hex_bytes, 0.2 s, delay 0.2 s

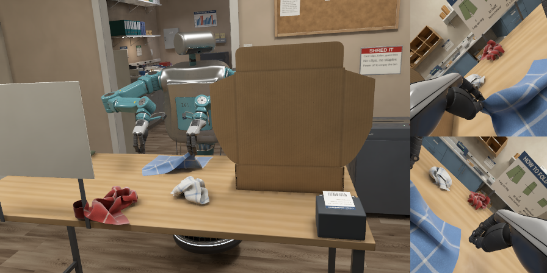R -310 449 1449, -4 99 -15, -25 -16 -96, 0, tips 15 50 122, 25 47 124, 4 48 124. L -79 449 1386, -4 99 -14, 23 15 96, 0, tips 14 -49 120, 21 -56 125, 3 -54 123. Base. Camera 536, -2 27 96, 100 7 0

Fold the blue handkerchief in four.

80088485089F7FC800FFF7F27118438198B28327FB86A82080B7748C079E8067FFFFF800800800800800800800800800800800800
